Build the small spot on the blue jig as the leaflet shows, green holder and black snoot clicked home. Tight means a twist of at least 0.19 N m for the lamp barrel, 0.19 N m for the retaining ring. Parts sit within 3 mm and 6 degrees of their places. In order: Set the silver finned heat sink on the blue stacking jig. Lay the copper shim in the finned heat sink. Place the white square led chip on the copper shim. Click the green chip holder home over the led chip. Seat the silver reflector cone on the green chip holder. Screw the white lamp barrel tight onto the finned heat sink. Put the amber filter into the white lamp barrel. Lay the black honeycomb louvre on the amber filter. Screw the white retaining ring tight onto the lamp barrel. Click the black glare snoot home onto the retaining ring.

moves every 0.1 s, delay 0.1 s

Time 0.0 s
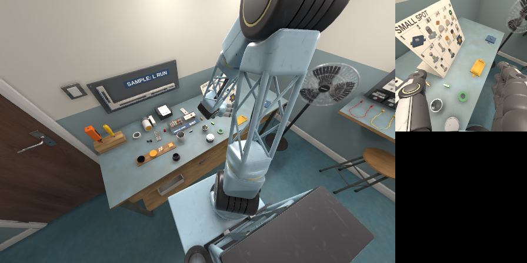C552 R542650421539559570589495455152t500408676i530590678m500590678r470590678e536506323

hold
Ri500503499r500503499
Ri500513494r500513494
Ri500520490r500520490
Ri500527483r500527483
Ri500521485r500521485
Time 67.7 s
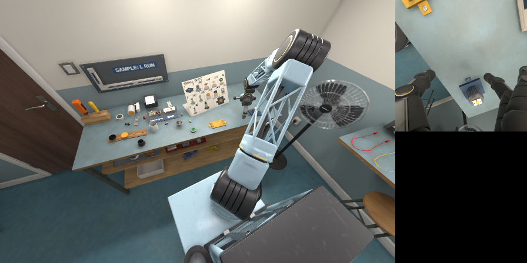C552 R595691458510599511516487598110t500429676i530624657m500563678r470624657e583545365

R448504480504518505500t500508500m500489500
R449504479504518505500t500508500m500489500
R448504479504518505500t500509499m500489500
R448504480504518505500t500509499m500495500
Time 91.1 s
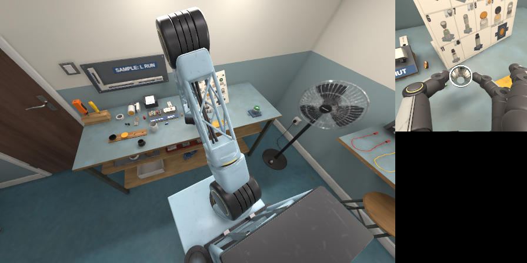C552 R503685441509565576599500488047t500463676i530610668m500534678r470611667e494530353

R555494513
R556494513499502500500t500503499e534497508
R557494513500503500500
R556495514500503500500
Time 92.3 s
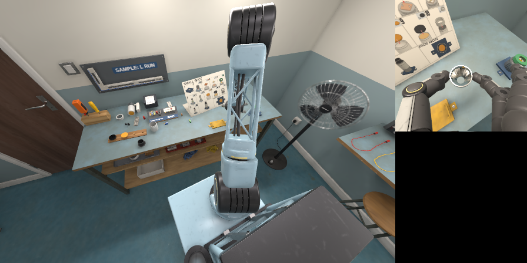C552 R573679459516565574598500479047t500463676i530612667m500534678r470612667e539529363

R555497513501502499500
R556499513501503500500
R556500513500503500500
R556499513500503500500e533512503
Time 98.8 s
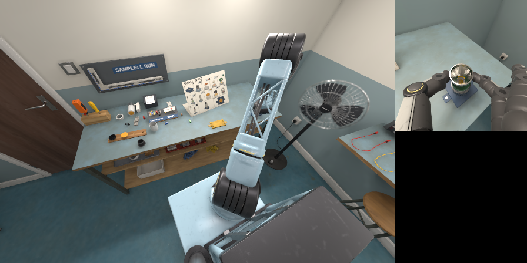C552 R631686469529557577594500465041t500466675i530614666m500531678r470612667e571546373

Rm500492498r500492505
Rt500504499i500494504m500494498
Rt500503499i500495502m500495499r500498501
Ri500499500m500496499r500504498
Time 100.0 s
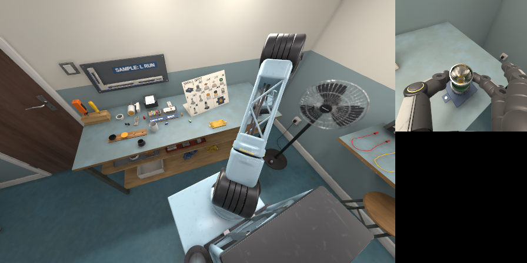C552 R631686469529557577594500465041t500466676i530597675m500531678r470598675e572547373

R500502500i500503499r500502499
R500502500i500503499r500502499
R500502500t500504499i500503499r500502499
Rt500503500i500504498m500495499r500504498
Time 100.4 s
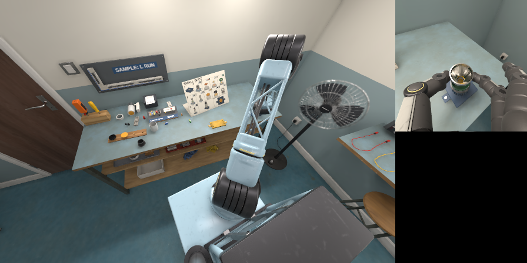C552 R631687469529557577594500465040t500467675i530600674m500531678r470599674e572547373

R500501500t500502500i500506497m500497499r500507496
R500501500i500507496r500508495e498501503
Rt500502500i500508495m500498500r500509495e497501503
Rt500501500i500508495r500508495
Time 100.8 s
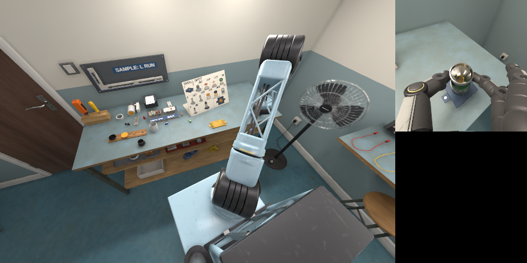C552 R631688469529557577594500465041t500466676i530606671m500531678r470606671e572548374

Ri500507495m500498500r500507496
Ri500506496r500505496
Ri500505496m500499499r500504497
Rr500503497
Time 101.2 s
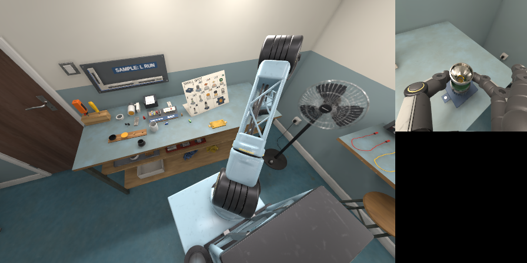C552 R631688469529557577594500465041t500466676i530615665m500531678r470615665e571548374

Ri500502498r500503498
Rm500497500
Rt500502499i500499501r500499501
Ri500497502m500496499r500499500
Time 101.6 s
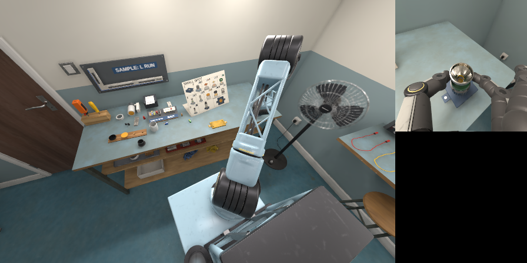C552 R631688469529557577594500465041t500466676i530618662m500531678r470620662e571548374

Rt500503499i500496503m500496499
R500499500r500498501
R500499499i500498502r500496503
R501499499
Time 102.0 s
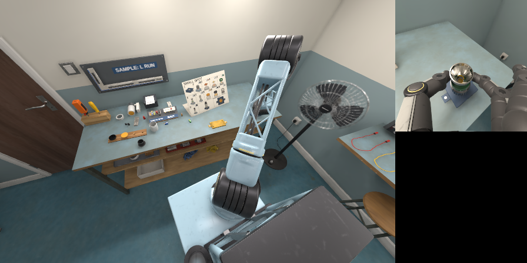C552 R631688469529557577594500465040t500467676i530615665m500530678r470617663e571548374

hold
hold
hold
hold
hold
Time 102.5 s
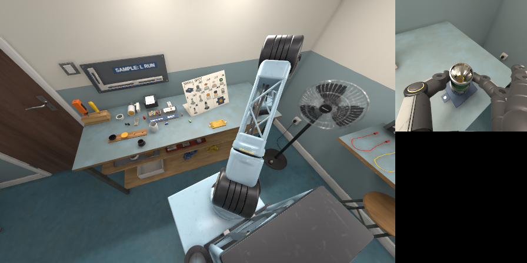C552 R632688469529557577594500465040t500467676i530614666m500530678r470614666e571548374

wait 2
R500500500
R500501500
R500502500
hold
R500502499
hold
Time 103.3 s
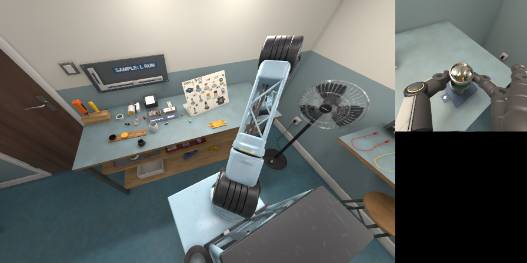C552 R632688469529557577594500465040t500467676i530614666m500530678r470614666e571548374

R500502500
hold
R499501500
Rr500499501
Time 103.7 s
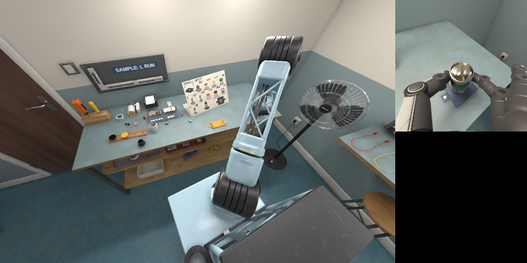C552 R632689469529557577594500465039t500467675i530614666m500529678r470614666e572549374

hold
hold
hold
hold
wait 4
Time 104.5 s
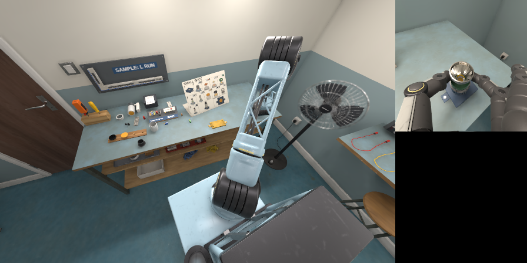C552 R631689469529557577594500465038t500468675i530614666m500529678r470613666e572549374

hold
Rt500501500m500499500
Rt500499500m500501500
hold
Rt500498500m500501500
Rm500501500
Rt500497500m500503500
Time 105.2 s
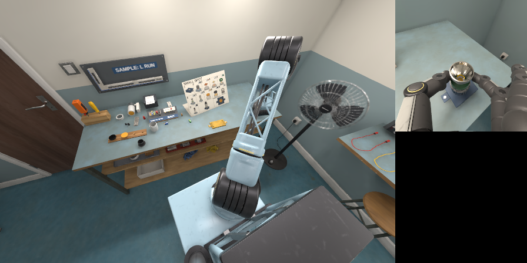C552 R631689469529557577594500465040t500467675i530614666m500530678r470613666e572549374

Rt500498500i500501499r500501499
Ri500505496r500505496
Ri500508494m500502500r500508494
Ri500508494m500501500r500509493
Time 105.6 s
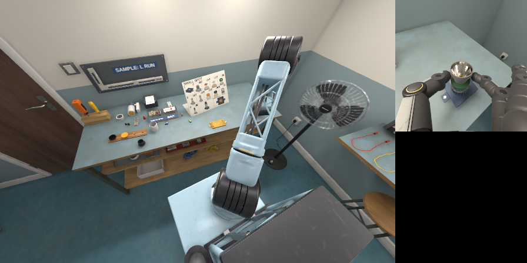C552 R631689469529557577594500465045t500464675i530615665m500533678r470614665e572549374

Ri500506495
Rr500504496
Ri500502498
hold
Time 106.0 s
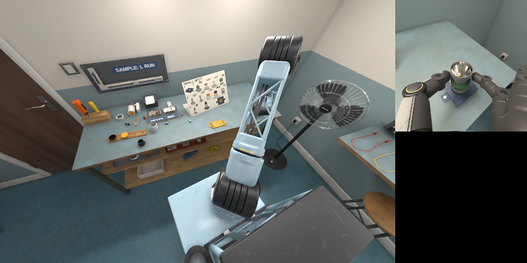C552 R631689469529557577594500465046t500464675i530623658m500534678r470623659e572549374

hold
Ri500503497
Rr500501500
hold
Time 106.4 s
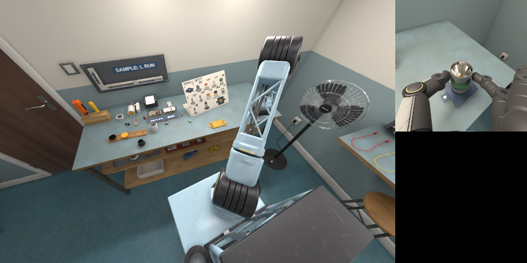C552 R631689469529557577594500465046t500464675i530622659m500534678r470624657e572549374

hold
Rt500496500m500504500
Rt500492500m500507500
Rt500492500m500508500
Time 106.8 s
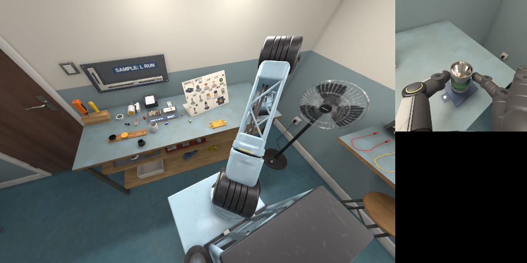C552 R631689469529557577594500465050t500463675i530622659m500536678r470625657e572549374

hold
hold
hold
R500499501498499501500
R500498501495497502500
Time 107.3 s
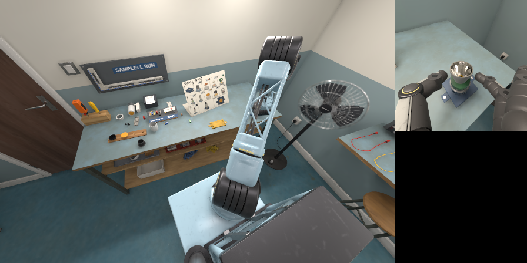C552 R631689469529557577594500465062t500456675i530622659m500542678r470625657e572549374

R501496502491496504500
R502495502489495506500
R503494503489495505500e530491476
R503496501491496504500e528496479
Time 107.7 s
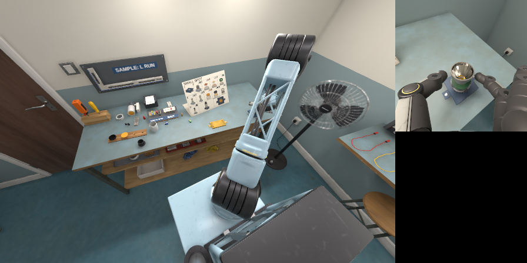C552 R631688470522566572595501470063t500456675i530622659m500542678r470625657e579545368

R500497502493497503500
R501498501494498503500
R500500500494498503500
R501498501495498503500
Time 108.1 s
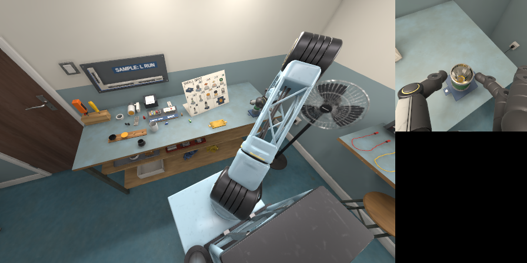C552 R632687470516575564596503474063t500456675i530622659m500542678r470625657e590544361

R501498502495498502500
R502498501495497502500
R501497501495497503500e554524468
R504495501495498503500
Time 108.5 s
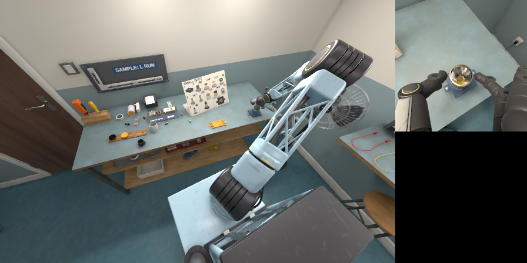C552 R632686471512580559597503476063t500456675i530622659m500542678r470625657e607549350

R502496502495498503500
R499498502495497503500
R501497502494497504500
R501497502493497504500
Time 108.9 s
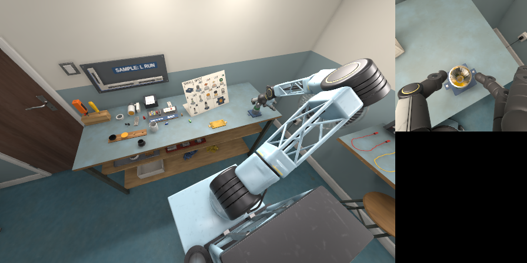C552 R633685472507585553598505479063t500456675i530622659m500542678r470625657e622558342

hold
R499500501
hold
hold
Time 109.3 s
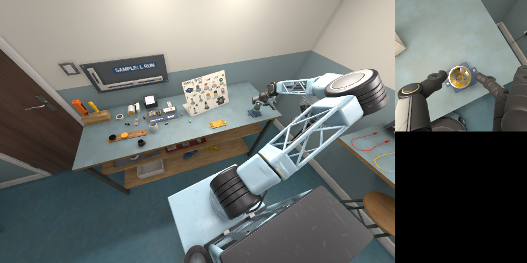C552 R633684472502588547598507481063t500456675i530622659m500542678r470625657e627563340

hold
hold
Ri500502498
R499499500t500503500m500496500
R498499500t500502500r500499501
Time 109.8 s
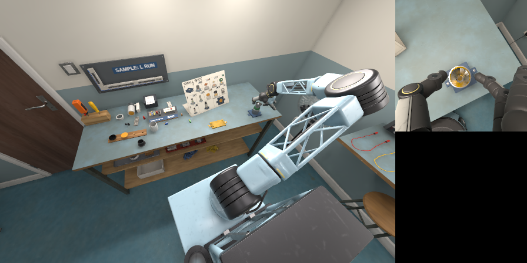C552 R633684472503588548598507481063t500456675i530622659m500542678r470625657e627563340

Rt500501500m500499500r500499500
Rm500499500
Rt500504500i500502498m500495499r500499500
Rt500501500i500503497m500499500r500504497
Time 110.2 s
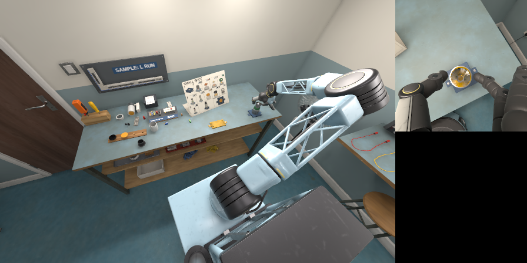C552 R632684472503588548598507481059t500457675i530621660m500539678r470620661e626563340

Rt500504500m500496500
Rt500505500i500504496m500496500
hold
Rt500504500m500497500
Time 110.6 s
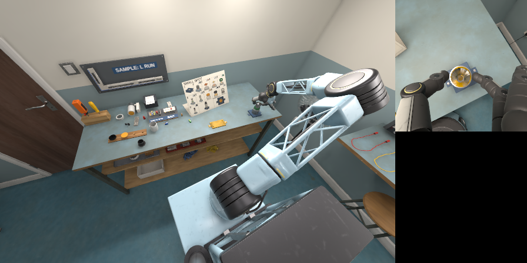C552 R632684472503588548598507481050t500462676i530620661m500535678r470622659e626563340

Rt500501500i500504496r500502498
Rt500503499i500502498m500493498r500499500
Rt500506498i500498502m500488497r500495504
Ri500494504r500493506
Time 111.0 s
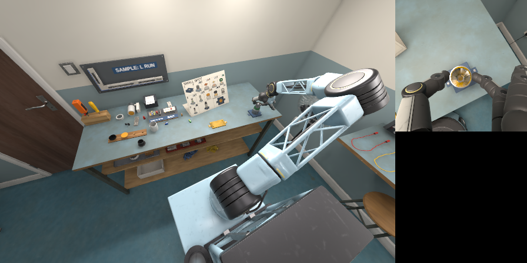C552 R632684472503588548598507481047t500463676i530619662m500533677r470620661e626563340

Rt500507499i500493505m500489498r500494505
Ri500493505r500495504
Rt500507499i500492505r500495503
Ri500492505
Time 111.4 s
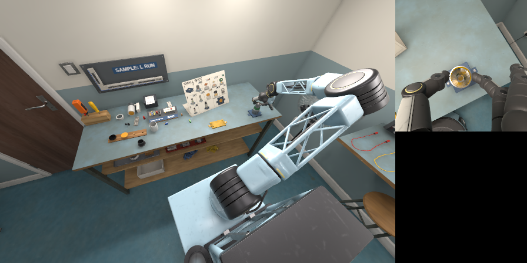C552 R632684472503588548598507481046t500463675i530611668m500533678r470611668e626563340

Ri500493504r500497502
Ri500493504r500494503
R500499500
R500498500
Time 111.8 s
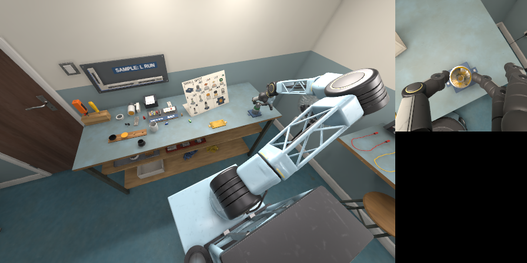C552 R632684472503588548598507481046t500463675i530602673m500533678r470604672e626563340

R500497500i500497501r500495503
R500497500r500494503
R500498499501500499500
R499499499503500498500i500497501r500498501
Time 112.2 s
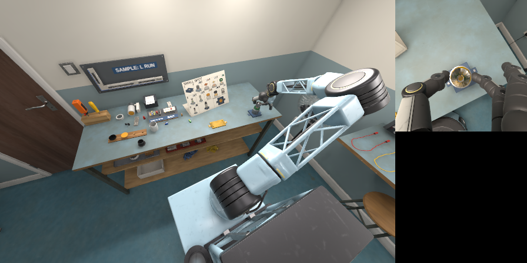C552 R633683472503588548598507481046t500463675i530598675m500533678r470598675e626563340

R498500498506499497500i500497501r500498501
R498500497508500496500
R498500495508500495500
R496500496508500495500
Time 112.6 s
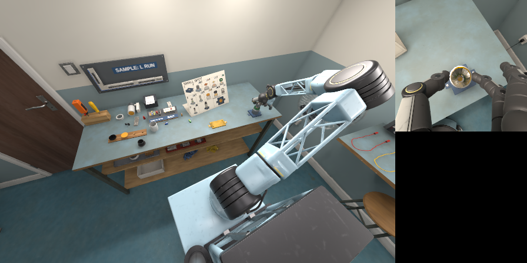C552 R632683471507583555598504482046t500463675i530595676m500533678r470596676e622557341

R496503497507500496500
R497502498506500497500
R499498498504500497500
R500498498502500498500e477491512
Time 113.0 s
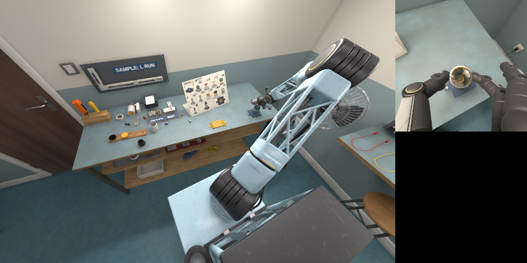C552 R631684470510577563598501483046t500463675i530595676m500533678r470596676e605546349

Re494498503
hold
hold
hold
